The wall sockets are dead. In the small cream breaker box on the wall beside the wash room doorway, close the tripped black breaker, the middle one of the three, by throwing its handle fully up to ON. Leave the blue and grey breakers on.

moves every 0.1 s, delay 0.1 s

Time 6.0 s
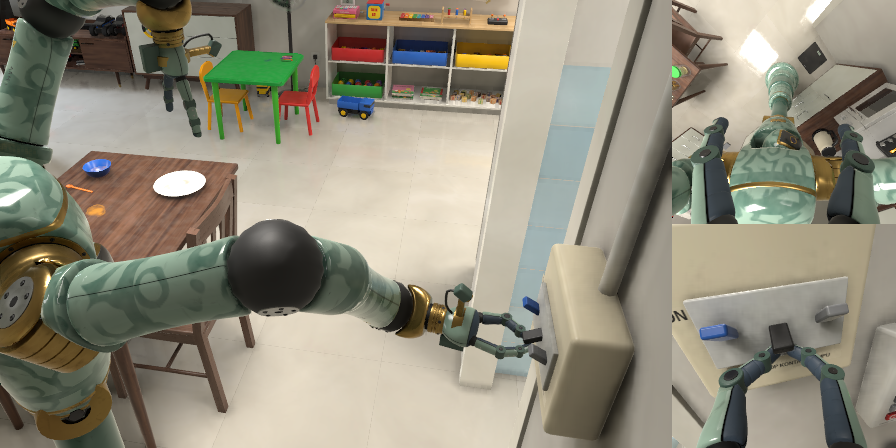C534 R558623368594502465465506407003t500492597i500507597e487579348 L451574423500600500557500418083t500550596i500451597e399547457

R494487501i500499499
R494486501t500501500
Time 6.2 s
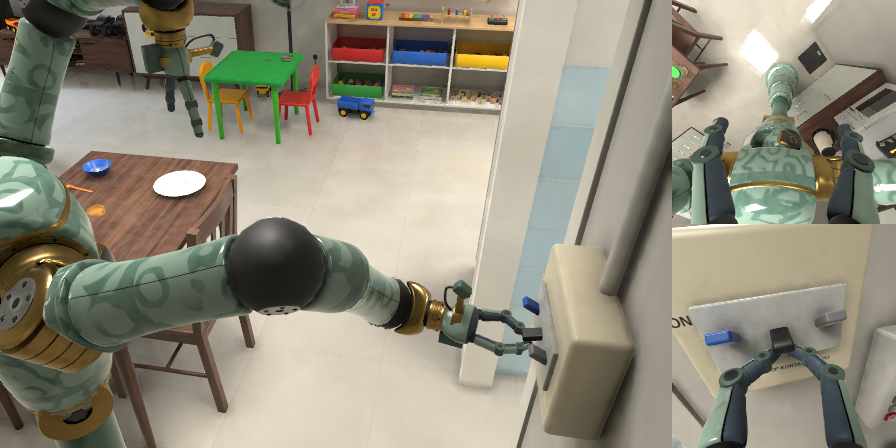C534 R558621368594501465465506407003t500493596i500507597e487577347 L451574423500600500557500418083t500550596i500451597e399547457

R496489500
hold
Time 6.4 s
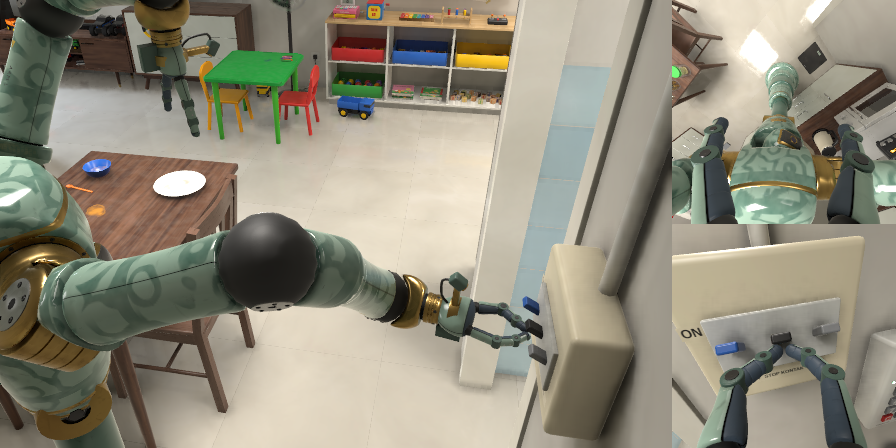C534 R556619368594501465465506407001t500494596i500506597e486576347 L450574423500600500557500418083t500550596i500451597e399547457

R501495500
Rt500498501
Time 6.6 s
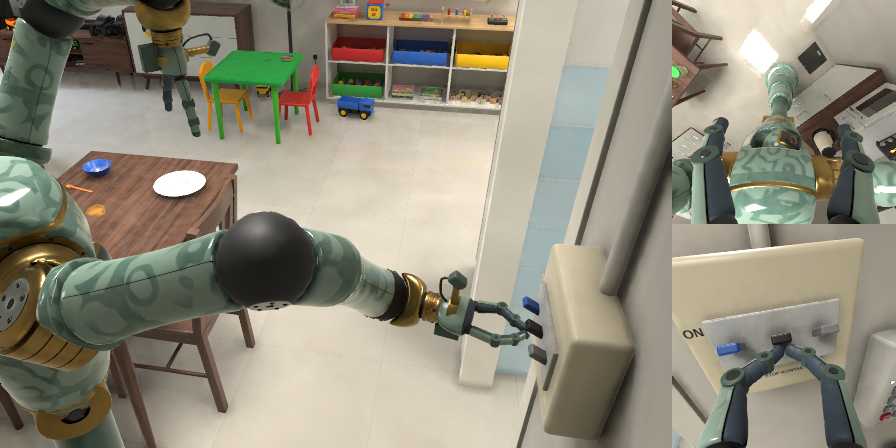C534 R556618369594501465465506407000t500495595i500506596e486576347 L451574423500600500557500418083t500550596i500451597e399547457

hold
R497495499t500489502i500506500
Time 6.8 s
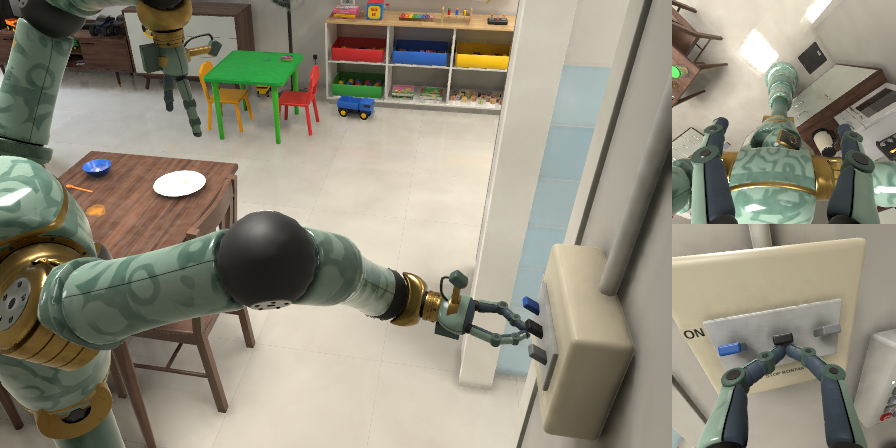C534 R556618369594502465465506407000t500496595i500506596e486576347 L451574423500600500557500418083t500550596i500451597e399547457

R486496501500501499500t500475501i500518500
R472497505t500459498i500530501
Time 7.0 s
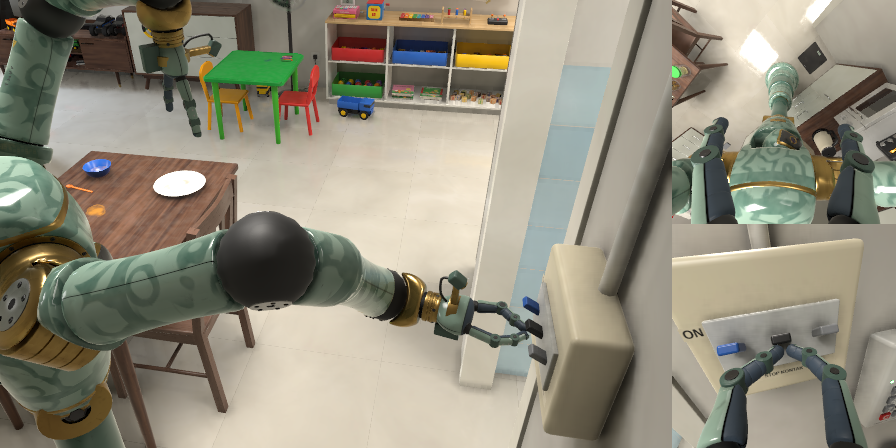C534 R556618368593501464464506407004t500493596i500508596e486575346 L451574423500600500557500418083t500550596i500451597e399547457

R461499509500502499500t500453494i500537500
R457501511500503499500t500473498i500530500
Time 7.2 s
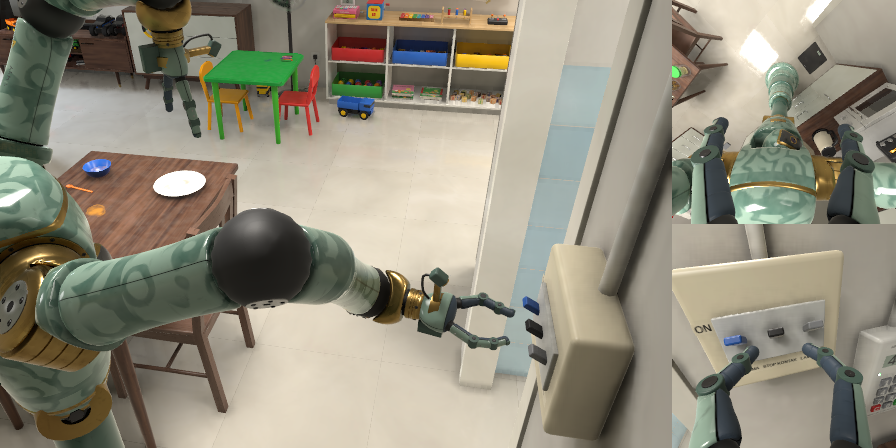C534 R549618369593501464464507407047t500467597i500525598e485574346 L451574422500600500557500418083t500550596i500451597e399547457

R463501509t500491500i500518498
R474500505500501500500t500502503
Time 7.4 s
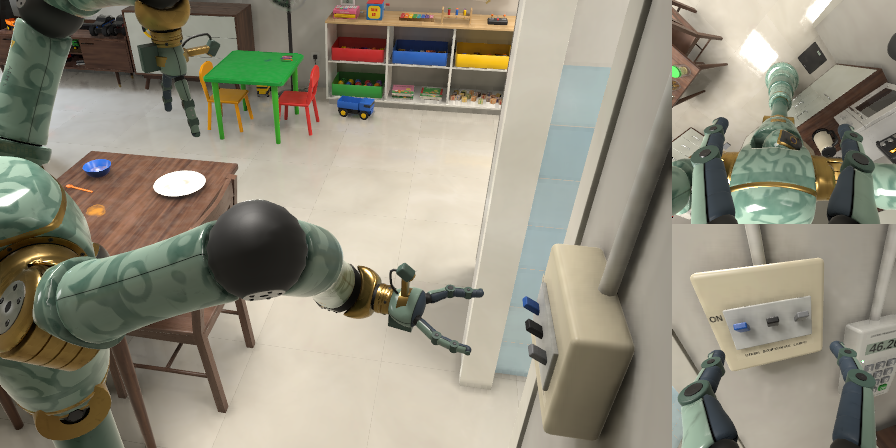C534 R540618372592500462462507408083t500446594i500546598e484573347 L450574423500600500557500418083t500550596i500451597e399547457

R486499502500501500500t500503502
R494499501t500502501
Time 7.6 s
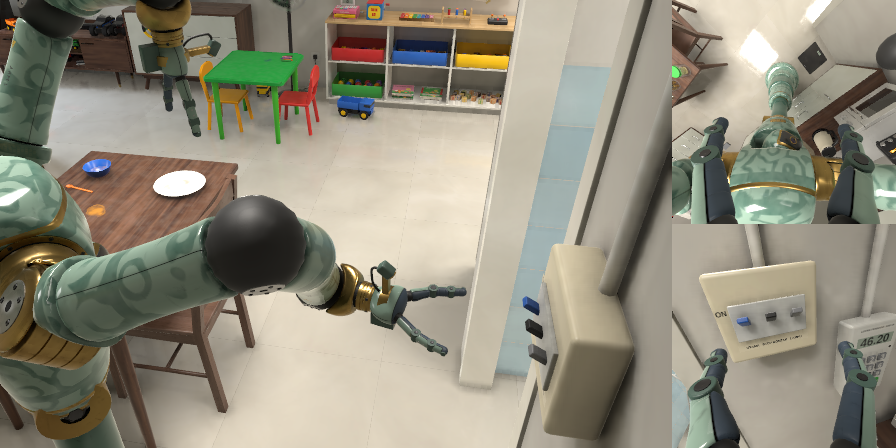C534 R535618372592500461461507408083t500449596i500549597e484572347 L451574423500600500557500418083t500550596i500451597e399547457

hold
hold
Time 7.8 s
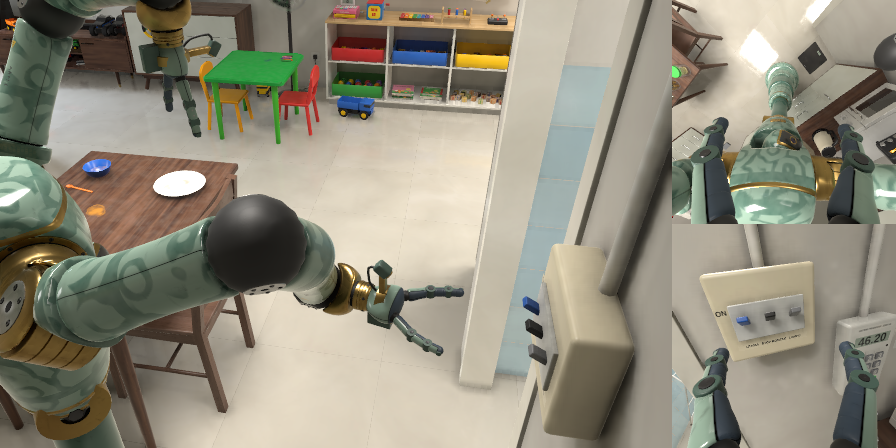C534 R535618372592500461461507408083t500450596i500549597e484572348 L451574423500600500557500418083t500550596i500451597e399547457

R498499500
hold
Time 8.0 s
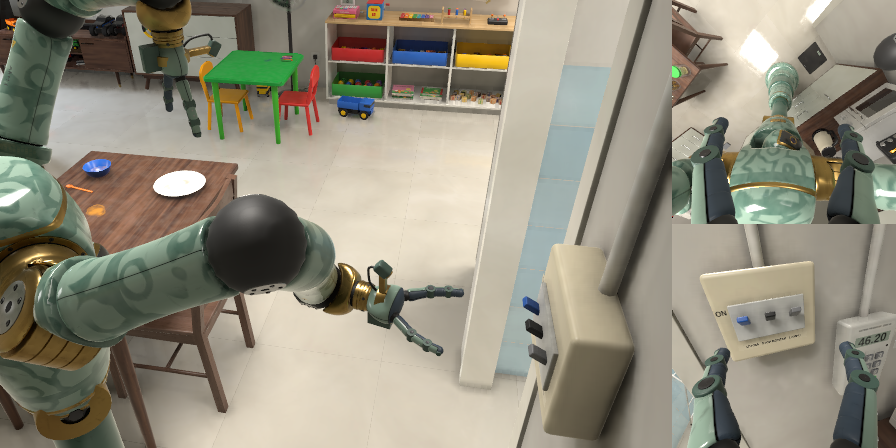C534 R535618373592500461461507408083t500451596i500549596e484572348 L451574423500600500557500418083t500550596i500451597e399547457

hold
hold
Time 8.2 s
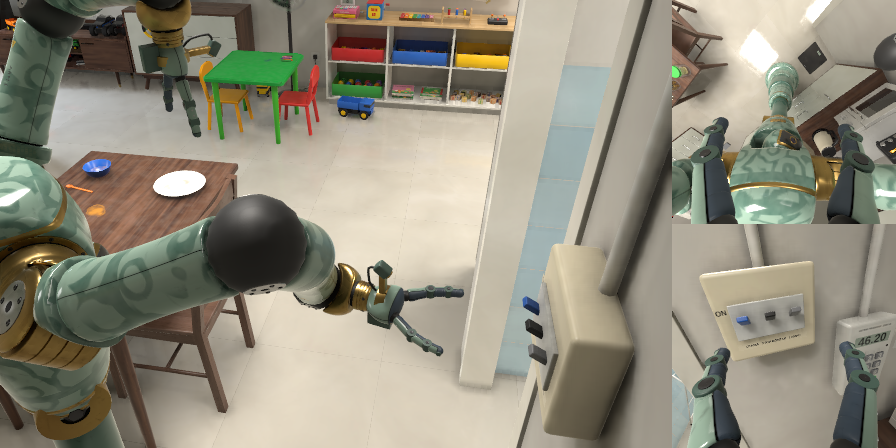C534 R535618372592500461461507408083t500451596i500549596e484572348 L451574423500600500557500418083t500550596i500451597e399547457

hold
hold
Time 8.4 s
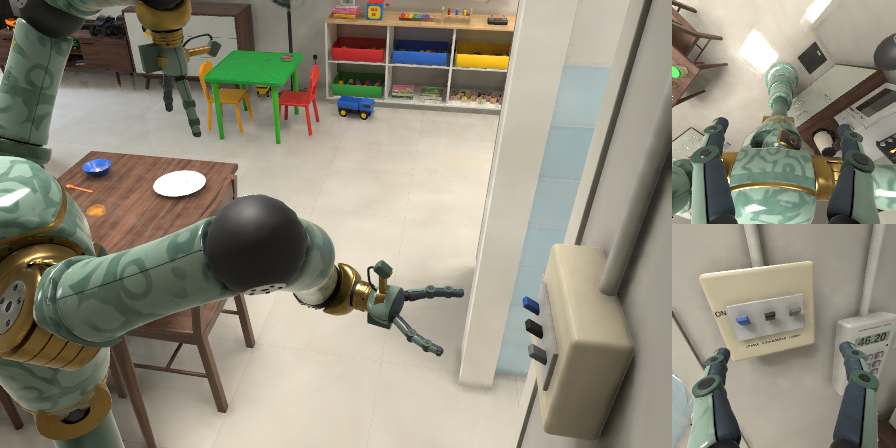C534 R535618372592500461461507408083t500451596i500549596e484572348 L451574423500600500557500418083t500550596i500451597e399547457

done
